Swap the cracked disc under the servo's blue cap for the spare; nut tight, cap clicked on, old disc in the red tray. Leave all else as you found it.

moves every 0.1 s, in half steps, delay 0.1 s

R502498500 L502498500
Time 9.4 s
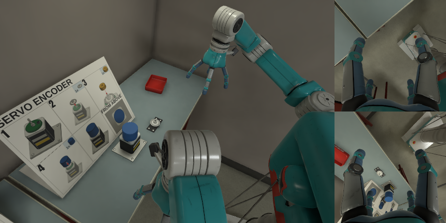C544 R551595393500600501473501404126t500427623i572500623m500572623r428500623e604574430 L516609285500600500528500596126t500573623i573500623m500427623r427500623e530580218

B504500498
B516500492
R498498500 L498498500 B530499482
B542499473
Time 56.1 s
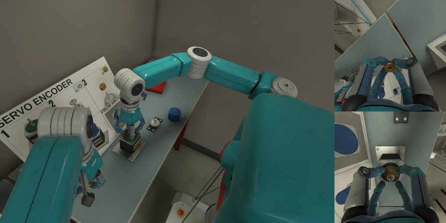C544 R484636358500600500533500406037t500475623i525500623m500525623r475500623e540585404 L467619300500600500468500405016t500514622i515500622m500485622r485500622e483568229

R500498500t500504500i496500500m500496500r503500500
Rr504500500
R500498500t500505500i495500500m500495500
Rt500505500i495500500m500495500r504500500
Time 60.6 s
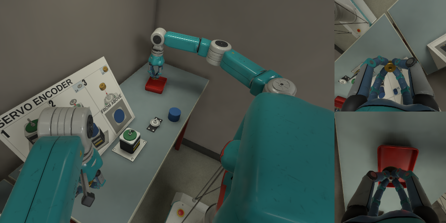C544 R504644467500600500559500420012t500489623i513500623m500515623r488500623e573591445 L467619300500600500468500405016t500514622i515500622m500485622r485500622e483568229

R521542492t499510494i484502491m497484491r511502494
R511552495498502500500t499510495i484502492m497484492r511502495
R502544496t499510495i484502492m497484492r511502495
R502528498t499510495i484502492m497484492r511502495
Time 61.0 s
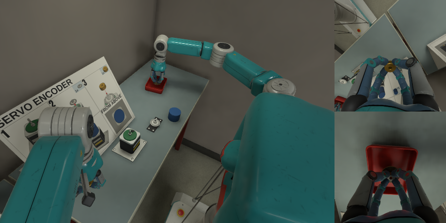C544 R507654466500600500558500419012t500489623i513500623m500514623r487500623e576596446 L467619300500600500468500405016t500514622i515500622m500485622r485500622e483568229

R502510500t499510494i485502491m497484492r512502494
Rt499510494i485502491m497484491r512502493
Rt499511493i483502490m497482490r514502492 Lt500467472i457499451m499544448r544499448
Rt499512494i483502490m497481490r514502492
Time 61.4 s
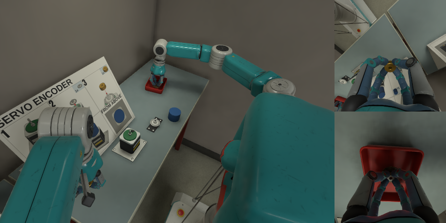C544 R507657466500600500558500419011t500490622i512500623m500515623r487500623e576596446 L467619300500600500468500405016t500514622i515500622m500485622r485500622e483568229

Rt499509496i487502493m497486493r511502495
Rt500503499i495501498m499495498r504501499
Rt500499500i501500500m500501500r499500500
Rt500498500i502500500m500502500r498500500
R502498500t500497500i503500500m500503500r497500500
R502496500t500496500i504500500m500504500r496500500
R502490500t500487500i512500500m500511500r488500500
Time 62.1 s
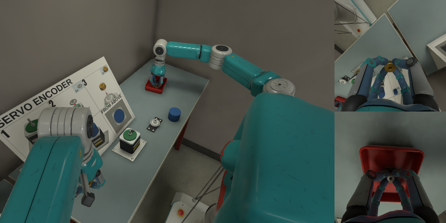C544 R507657466500600499558500419018t500486623i515500623m500518624r484500623e576597446 L467619300500600500468500405016t500514622i515500622m500485622r485500622e483568229

R502468498t500488500m500509500e502480504
R502444496e506466505
R501420484t500496500 L502496498
R501408464
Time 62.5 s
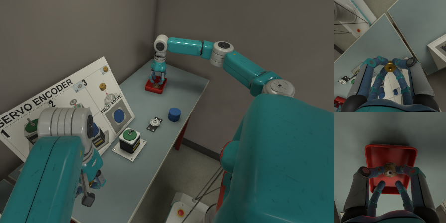C544 R507646465500600500558500419039t500474623i526500623m500526624r474500623e577590447 L467619300500600500468500405016t500514622i515500622m500485622r485500622e483568229

R502430432500506500500
R503462406500510500500
R504484390500512500500
R504492388500514500500e496490498
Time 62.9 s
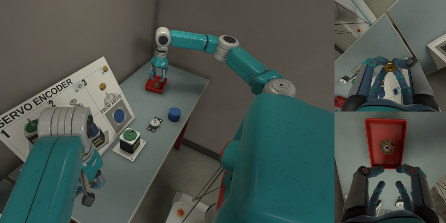C544 R507637447499600500553501415040t500474623i526500623m500527624r473500623e580586448 L467619300500600500468500405016t500514622i515500622m500485622r485500622e483568229

R504496386498514500500
R502498386498514500500
R504500386498514498500
R503496384500514500500
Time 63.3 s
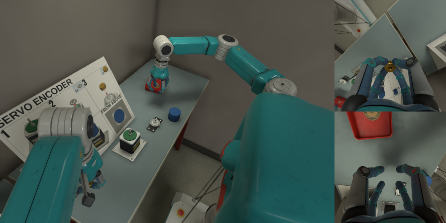C544 R508637422500600500544500410040t500474623i526500623m500527624r473500623e576585446 L467619300500600500468500405016t500514622i515500622m500485622r485500622e483568229

R504496386500514500500e460496476
R504500390498514500500e456494472
R503516396498512500500
R504534410500510500500
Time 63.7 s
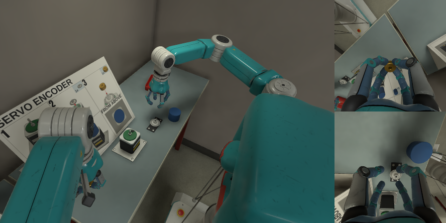C544 R508638401499600500536500407040t500474623i526500623m500527624r473500623e570585442 L467619300500600500468500405016t500514622i515500622m500485622r485500622e483568229

R505546442
R502544476
R501526494
hold
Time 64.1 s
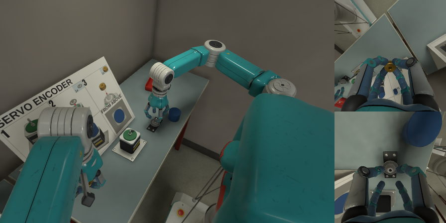C544 R508647391500600500533500406040t500474623i526500623m500527624r473500623e563590438 L467619300500600500468500405016t500514622i515500622m500485622r485500622e483568229

hold
hold
R502514502
R500530504
R500532502
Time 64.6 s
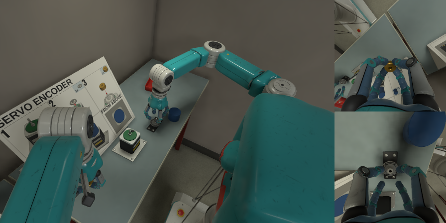C544 R508649391500600500533500406040t500474623i526500623m500527624r473500623e563591438 L467619300500600500468500405016t500514622i515500622m500485622r485500622e483568229

R500522500
R502510498
hold
hold
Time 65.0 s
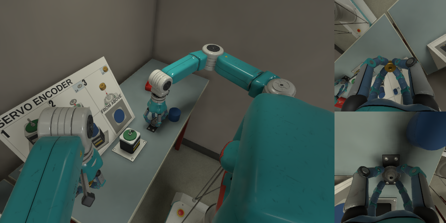C544 R508654392500600500533500406040t500474623i526500623m500527624r473500623e563594437 L467619300500600500468500405016t500514622i515500622m500485622r485500622e483568229

hold
Rt500505500i495500500m500494500r506500500
hold
Rt500505500i495500500m500493499
Rt500505500i495500500m500493499r506500500
